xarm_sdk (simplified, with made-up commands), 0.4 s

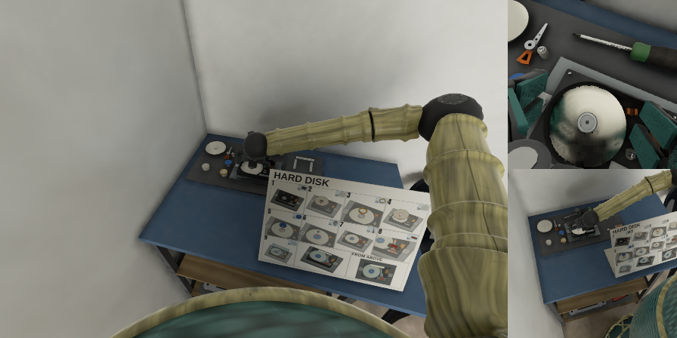R 801 -95 57, 58 -1 -82, -22 -97 -14, 103. Base. Head -8 46. Camera 130 -11 700, 69 -9 -72, -13 -99 0
arm.set_servo_cartesian([800.7, -95.4, 57.1, -170.4, -34.0, -18.0])
arm.set_gripper_position(779)
base.move(0.0, 0.0, 0.0)
head.move(-7.7, 45.8)

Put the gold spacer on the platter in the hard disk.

arm.set_servo_cartesian([800.2, -95.8, 80.1, -170.5, -34.1, -18.0])
base.move(-0.1, 0.0, 0.0)
